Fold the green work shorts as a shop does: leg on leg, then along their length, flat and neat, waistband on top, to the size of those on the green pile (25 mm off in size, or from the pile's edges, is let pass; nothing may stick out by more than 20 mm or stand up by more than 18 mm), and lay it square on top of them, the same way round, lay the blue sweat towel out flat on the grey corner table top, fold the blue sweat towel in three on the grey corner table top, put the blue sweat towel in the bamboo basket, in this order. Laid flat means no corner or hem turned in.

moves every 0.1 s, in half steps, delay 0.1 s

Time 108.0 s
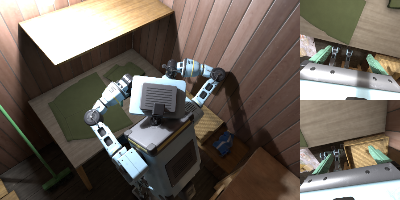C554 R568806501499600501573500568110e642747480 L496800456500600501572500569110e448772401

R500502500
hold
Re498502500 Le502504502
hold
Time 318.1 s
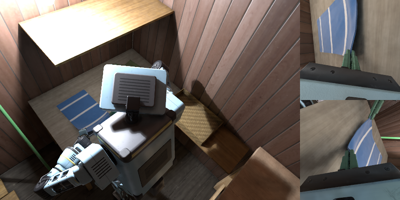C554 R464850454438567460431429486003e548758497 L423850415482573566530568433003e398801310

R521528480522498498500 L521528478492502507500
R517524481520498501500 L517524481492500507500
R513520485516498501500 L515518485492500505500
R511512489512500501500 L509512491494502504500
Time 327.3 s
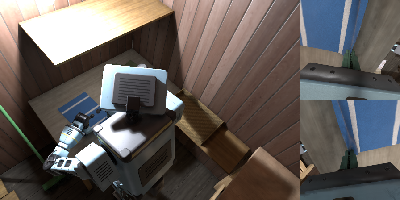C554 R460853454499600501428498569003e519762490 L423853415499600501572501431004e400804341

R474464526491500491500 L474464524491500493500
R470468528491500489500 L470468528491500491500
R468476530491500491500 L468474532491500491500
R464486533491500493500e477498490 L464486535491500493500
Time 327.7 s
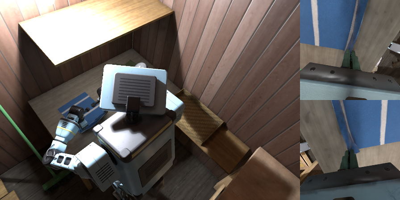C554 R454845461506600495428508569003e517759489 L417845421506600495572492431004e398799348

R462496535493500492500 L463496537493500492500
R461502537493500492500 L461500537493500492500
R461504537494500494500 L460502535494500494500
R464510535 L464510535
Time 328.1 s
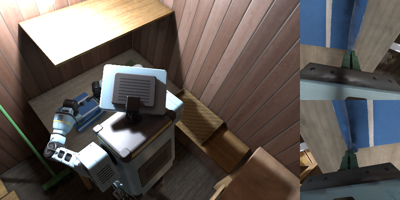C554 R446844468512599489429516568003e511760486 L409844429512599489571484432004e399795357

R466516533 L466518533
R468524528 L470524528500500500500
R472528526 L472526526
R476530524 L474528524502500502500
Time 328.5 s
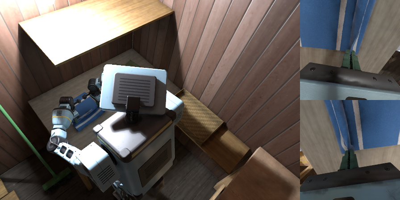C554 R439848475512599488429517568003e505765481 L402848436513598488571482432004e402792365

R476526522502500502500 L476526524
R479522518504500504500 L481522519502500504500
R485520515 L485518515504500504500
R491516511502500502500 L491516509
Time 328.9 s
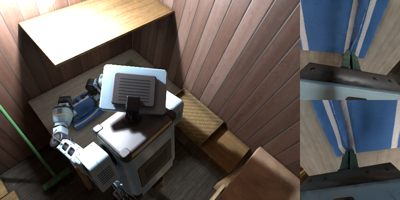C554 R434853480511599490429515568003e499770476 L397853441511599489572485432004e405791371

R494510506 L494510504
L498504502
hold
hold
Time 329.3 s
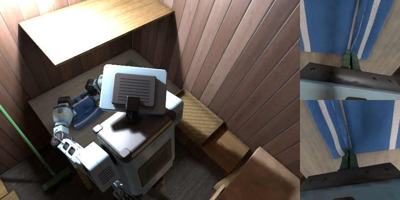C554 R433855481510599490428514568003e498772474 L396855442510599490572486432004e406791372

hold
R498504502502500504500 L498506502502500504500
R494510502504500506500e502494504 L496510504504500506500
R494512504506500506500e502496502 L496512504506500506500
R494510504506500506522e504498504 L494510504506500506522
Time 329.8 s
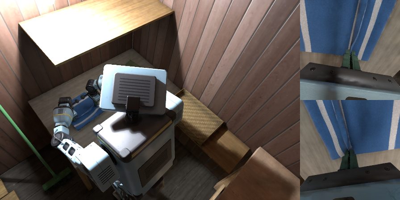C554 R432856481508599492428511569003e498771475 L395856442508599492572489431004e406792372

R492506507507500508500e504498504 L492508507507500508500
R491504509507500508500 L491506509507500508500
R495502508
L498502502
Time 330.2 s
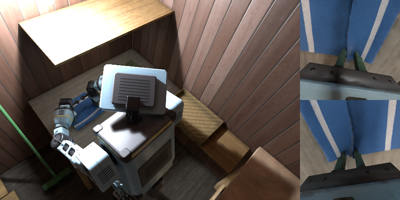C554 R430857483503600497428504569025e499771475 L393858444503600497572496431026e405792370

hold
R498498500
R494500504502500502500 L496500504502500502500
R489502509506500506503 L489502511506500506503
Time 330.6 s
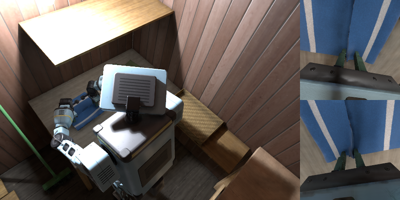C554 R430858483502600498428503569025e499771475 L393858444503600497572496431026e406792370

R481504517511500511500 L479502520511500511500
R474502526513500515503 L474502524513500515500
R472500528513502515500 L472500528515500515500
R472498526513502513503 L472498528513500513505
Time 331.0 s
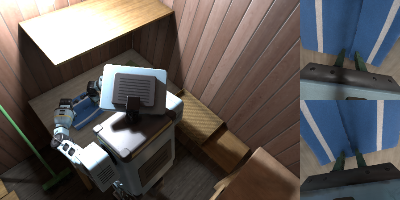C554 R426858487495600505428493569030e499771475 L389858448495600505572507431029e405792370

R476492522509500509500 L476492522509500509500
R483482517504500504505 L483482515504500504505
R494468504496500496500 L496468504496500494500
R506458494489500489504 L508458493487500487504
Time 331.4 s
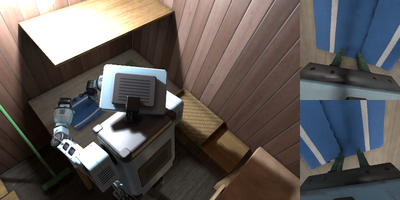C554 R421856492488599511429484568038e497771474 L384856453488599511571516432039e406791372

R515456487487498485500 L515456487485500485500
R519460483485498485500 L519460483487500487500
R517470485489500489500 L517470485491500491500
R513480489493500492500e500482506 L511480487494500494500e492488499
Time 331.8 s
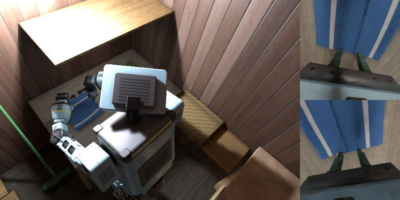C554 R424847489498600502427497569042e497767474 L387847450498600502572503431043e405786374

R508492493 L505492492496500496500
R502498498
L500502500
hold
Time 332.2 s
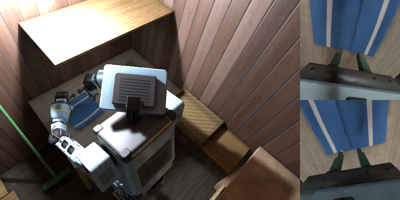C554 R425845488501600499428502569042e497765475 L388844449501600499572498431043e404785374

B501500500
B509500500
B523501500
B538502500
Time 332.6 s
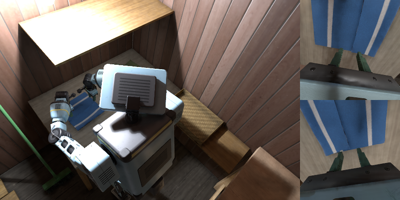C554 R424844489501600499427501569042e496765476 L387844450501600499572499431043e403785375

B549502500
B554502500
B552502501
B544502501
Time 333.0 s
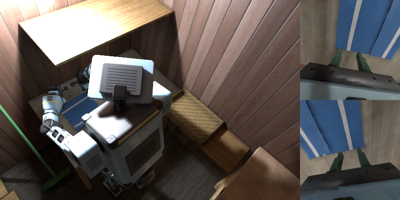C554 R408845505501600499428502569042e481765489 L370845465501600499572498431043e388785388

B531501500
B516501500
hold
hold
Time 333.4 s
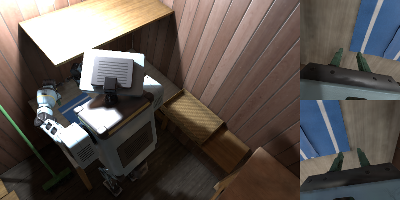C554 R398845513501600498427502569042e470765499 L361845474502600498573498431043e377785399

hold
hold
hold
hold
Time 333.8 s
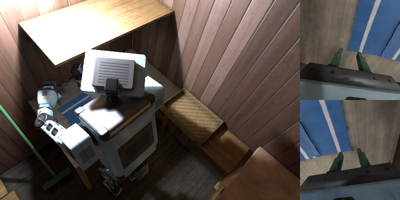C554 R399845512501600499427502569042e470765499 L362845473501600499572498431043e378785398

hold
hold
hold
hold
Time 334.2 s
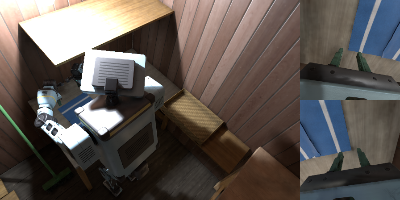C554 R399845512501600499427502569042e470765499 L362845473501600499572498431043e378785398

R502506500 L500506500
R504514500 L500514498
R506526500498500498500 L500526496498500498500
R506536500496500496500 L500536496496500496500
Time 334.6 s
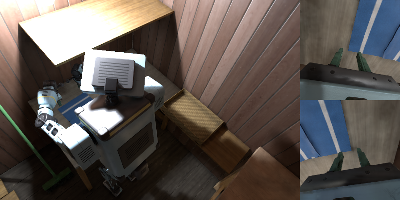C554 R400847512501600499427502569042e470766499 L362847472501600499573498431043e378786398

R506546498496500494500 L500544496496500494500
R506546500496502494500 L500546498496502494500
R502540500 L500540498
R500534500 L500532500500500500500
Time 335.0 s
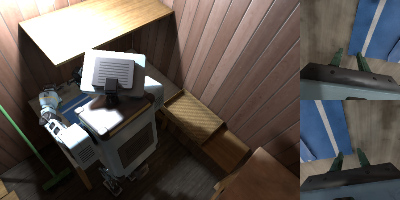C554 R401856512505600495428507569042e467773494 L362856472505600495572493431043e382787402

R500526500 L500524500
R500518500 L500518500
R500512500 L500512500
R500508500 L500508500
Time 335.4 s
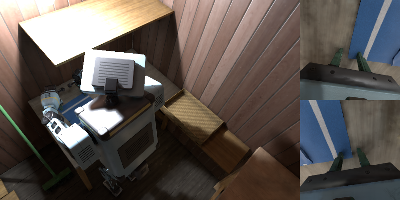C554 R401861512505600495428507569042e465777489 L362861472505600495572493431043e385788404

L500504502
hold
hold
hold
hold
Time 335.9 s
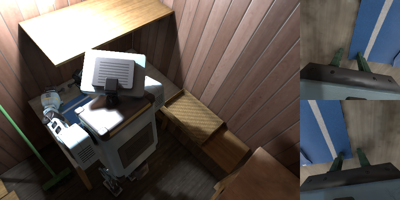C554 R401862512505600495428507569042e465778488 L362862472505600495572493431043e385788404

R498504500
R500504500500500500494 L502504500500500500494
R502506498 L504504498
R504504498500500500493 L506504496500500498488
R506504496 L506504496
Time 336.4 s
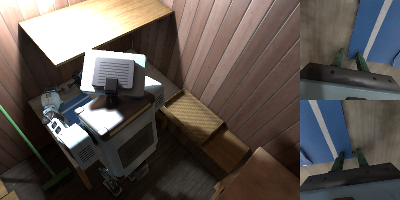C554 R401862512505600495428507569037e465778489 L362862471505600495572493431037e385789404

R506504496500500500493 L506504496500500500493
R506504494 L506504494
R506506496500500500492 L506504494500500500490
R508504495 L506504494500500500490
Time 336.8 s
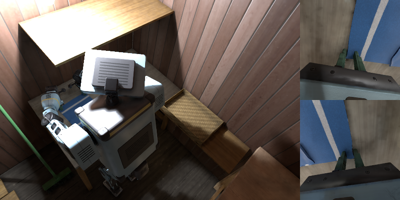C554 R402862510505600495428507569022e467777492 L363862471505600495572493431023e384790402

R506506496500500500494 L504506494500500500495
R508506493 L506506494
R508506493500500500495 L505506492
R508506493 L507506491500498500495
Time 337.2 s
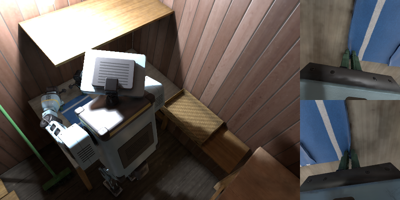C554 R404862509505600495428507569009e469776494 L364861470505600495572493431007e383791400

R506506494 L507506491
R506506494
hold
R502506500500498500490
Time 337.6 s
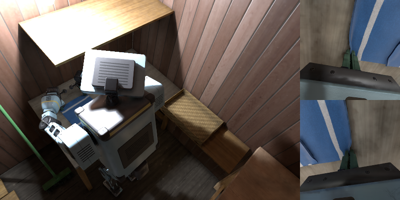C554 R405862508505600495428507569003e471776496 L366861469505600496572494431003e382792397

Re496496498
hold
hold
hold
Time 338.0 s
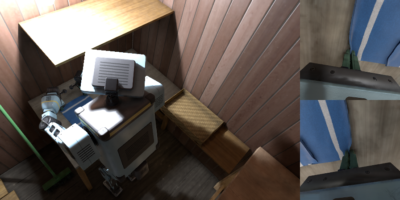C554 R405862508505600495428507569003e471775496 L366861468505600496572494431003e382792397

R502504500 L500504496
R502500498 L500500496
R504490498502500500500 L502492494500500500500
R506482496502500502500 L503482492502500502500
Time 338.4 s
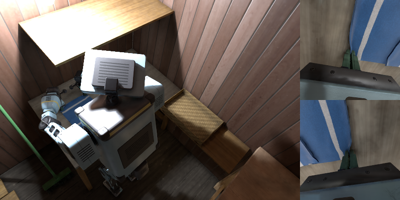C554 R405861508505600495428507569003e471774497 L366861468505600496572493431003e381792397

R510472493504500504500 L507474489504500504500
R511468489504500506500 L513470487504500506500
R515466485505500508500 L517466485504500506500
R519464481507500508500 L521464480507500508500
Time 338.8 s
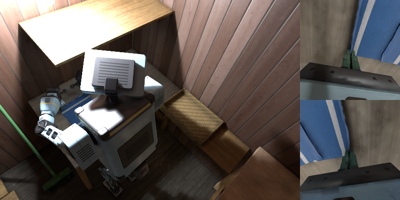C554 R407855506501600499428502569003e476769503 L368855466501600499572498431003e378793391

R523464480509500507500 L524464478509500509500e475500458
R526464476509500509500 L526466474509500509500
R528466474509500509500e532456524 L526466472509500509500
R530468472511500509500 L530468472511500509500
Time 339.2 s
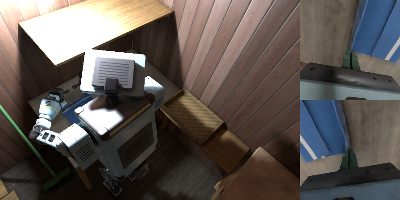C554 R412847501494600506428492569003e483761510 L373847461494600506572508431003e372794382

R532474470511500511500 L532474470511500511500
R536482467511500511500 L534484467511500511500
R538488465511500511500 L538490465511500511500
R538492465511500511500 L537492463511500511500
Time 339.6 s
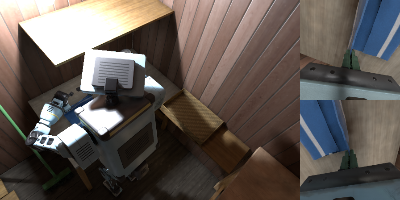C554 R419841494485598514429480568003e490753514 L380841454485598514571521433003e370795373

R540498465511500511500 L537496463511500511500
R539502463513500511500 L538500465511500511500
R538508465511500511500 L538510465509500511500
R538516467511500511500e502514502 L536516465509500511500
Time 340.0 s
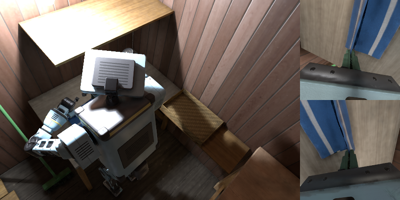C554 R428841486476594523432467565003e494752515 L389841446477595523569533435003e369798365

R536522467511500509500 L534522467509500511500
R532524470511500509500 L532524470509500511500
R530524472509500509500 L530524470509500509500
R530526474509500509500 L528524472509500507500
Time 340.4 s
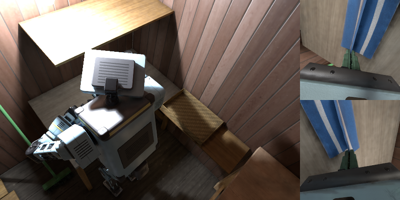C554 R435845479469590530434457562002e494757516 L396845439469590529565543438003e371803359

R526526476509502507500 L526524474509500507500
R524524478509502507500 L524524478509500509500
R521522480506500506500 L519522483507500508500
R515518485504500506500 L515518485504500506500
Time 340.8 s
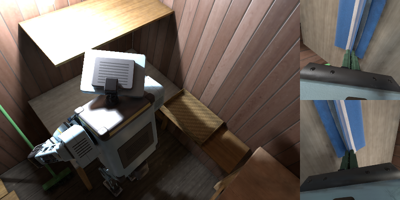C554 R441850474464586535438450560002e493765514 L402850433463586535563550441003e374807354

R511512491 L509512489
R506506496502500502500 L506508494502500502500
R502504498
hold
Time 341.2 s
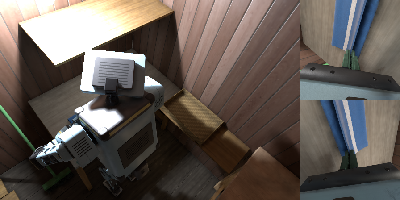C554 R443853472462585537439447559002e493769513 L404853431462585537561553442003e376809352

hold
hold
R504502498e496496498 L502502498
R506504496502500502500 L506506496500500502500
R506506496 L506506494502500502500
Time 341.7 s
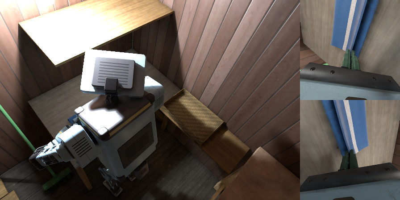C554 R443853472461585537439447559002e492769513 L404853431461585537561553442003e376809352

R506506496502500502515 L506506494502500502515
R500500500 L500500500
R494496504 L494496506
hold
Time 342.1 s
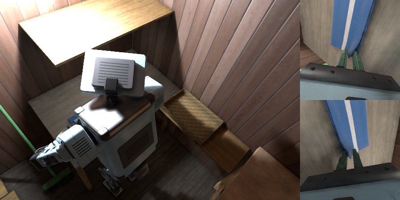C554 R444854471461584538440445558017e492770512 L405854431461584537561554442018e377810351

hold
hold
hold
R504500496498500498500 L504500496
R509500491 L509500489498500498500
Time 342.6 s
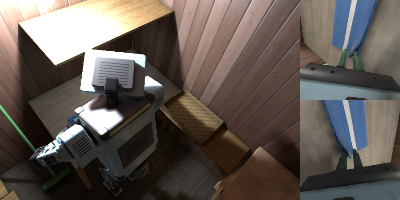C554 R443853471461584538439446558017e492770512 L405853431461584538561554442018e377809351

R517500485496500496500 L515500483496500494500
R523502480493500492504 L521500478493500492504
R524500476491500489500 L524498478489500491500e500500504
R524496474487500487512 L527496480487500487508e499498508
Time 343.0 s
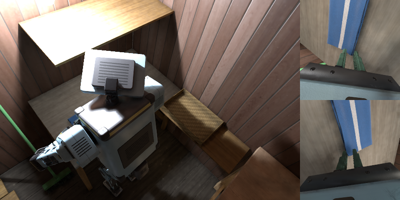C554 R447854468465587534437451560022e493770513 L408853427464587534563549440022e377810350

R517488479485500483500 L523488486485500483500
R509480483483500481509 L520480493483500481509
R497476488485500485500 L510476501485500485500
R490474495487500489508 L505476510487500487508
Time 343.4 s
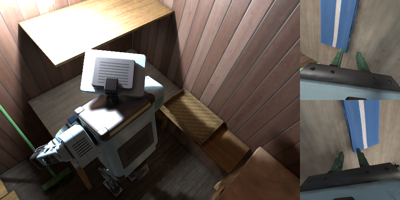C554 R450850463476594523432466565038e493767514 L413850424476594524568534435039e377809353

R480474503489500489500 L497476518489500489500
R474478508491500489503e490464501 L492476527491500491503
R476484508491500493500 L490482523491500493500
R482488505494500496500 L491490517494500494500
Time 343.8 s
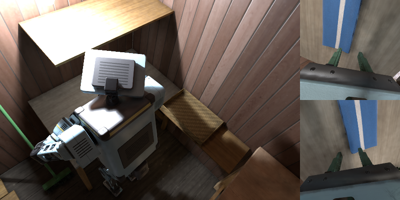C554 R446845464483597516430477567049e492760514 L412845429483597516571523433050e376808359

R492494503498500498500 L497496508
hold
R498500500
hold
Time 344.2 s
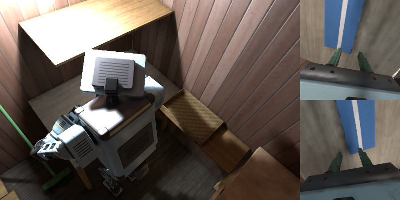C554 R444844465485598514430479568049e492758514 L411844430485598514571520432050e376807362

hold
hold
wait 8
R500504502 L498504502
R498512502 L496512502
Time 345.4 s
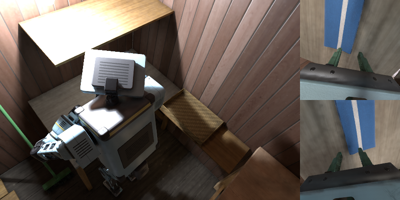C554 R444844465485598514430479568049e492758514 L411844430485598514571521433050e376807361

R496524504 L496524504
R494532506 L494534506502500502500
R494538506502500502500 L494538504
R494540504 L496540504
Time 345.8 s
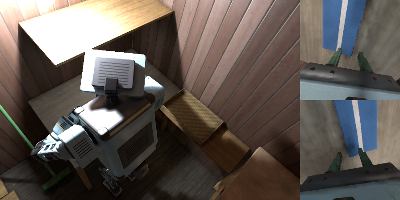C554 R443850466485598515430479568049e492761514 L410850431484598515571522433050e376808360

R498538502 L498538502
R498532500 L500532502502500500500
R500524500 L500524500
R500518500 L500518500
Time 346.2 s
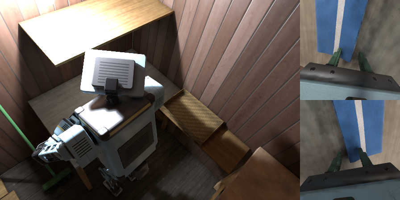C554 R442858466484598515430478568049e491767513 L410858432484598515571522433050e378810358

R500514500 L500512500
R500508500 L500508500
hold
hold
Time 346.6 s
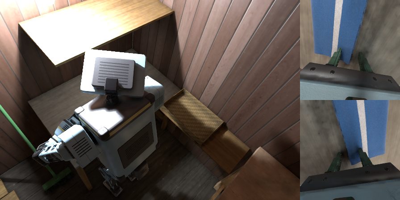C554 R443860466484598515430478567049e491769512 L410860432484597516571522433050e378811357

hold
R500502500 L500502500
R500504500500500500493 L500504500500500500493
R498502502502500502500 L498502502502500502500
R494500504504500504489e494496498 L496502504504500506492
R494500504506500506500 L494502506504500506500
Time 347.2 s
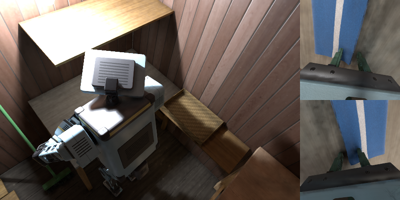C554 R442861466483597516430477567042e491769512 L410860432484597516570523433043e378811357

R492500505507500508493 L494500506506500506493
R494500506507500508500 L491500509509500509500
R495500508509500509490 L492500507509500509490
R494500506511500511490 L494500506511500509490
